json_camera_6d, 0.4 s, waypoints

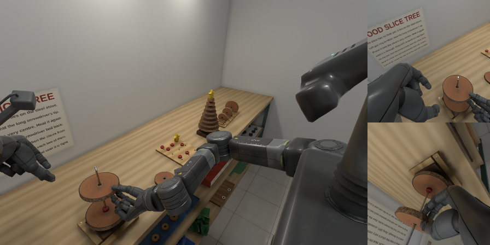R -211 215 591, -92 -28 28, -13 88 46, 8, tips 15 34 125, 23 57 125, 5 58 125, -10 43 56, -22 42 51. L -305 106 423, 29 69 66, 65 36 -67, 21, tips 15 -22 125, 16 -72 126, 6 -43 74, -10 -40 66, -22 -39 60. Base. Camera 646, 2 -89 -46
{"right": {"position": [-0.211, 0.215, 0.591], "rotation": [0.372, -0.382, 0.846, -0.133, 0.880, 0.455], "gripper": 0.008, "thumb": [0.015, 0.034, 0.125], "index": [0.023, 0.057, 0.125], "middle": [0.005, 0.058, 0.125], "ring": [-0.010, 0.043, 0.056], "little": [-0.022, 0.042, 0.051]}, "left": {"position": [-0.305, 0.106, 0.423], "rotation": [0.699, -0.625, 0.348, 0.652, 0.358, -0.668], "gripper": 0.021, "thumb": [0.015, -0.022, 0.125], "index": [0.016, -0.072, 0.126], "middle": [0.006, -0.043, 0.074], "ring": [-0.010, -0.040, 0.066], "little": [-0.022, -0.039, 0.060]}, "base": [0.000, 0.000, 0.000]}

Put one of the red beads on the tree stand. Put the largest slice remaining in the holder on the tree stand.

{"right": {"position": [-0.212, 0.275, 0.621], "rotation": [0.370, -0.382, 0.847, -0.133, 0.881, 0.455], "gripper": 0.000, "thumb": [0.020, 0.055, 0.117], "index": [0.021, 0.043, 0.119], "middle": [0.005, 0.052, 0.123], "ring": [-0.010, 0.043, 0.055], "little": [-0.022, 0.042, 0.051]}, "left": {"position": [-0.308, 0.085, 0.435], "rotation": [0.619, -0.664, 0.419, 0.744, 0.325, -0.585], "gripper": 0.021, "thumb": [0.015, -0.022, 0.125], "index": [0.016, -0.072, 0.126], "middle": [0.006, -0.043, 0.074], "ring": [-0.010, -0.040, 0.066], "little": [-0.021, -0.039, 0.060]}, "base": [0.000, 0.000, 0.000]}
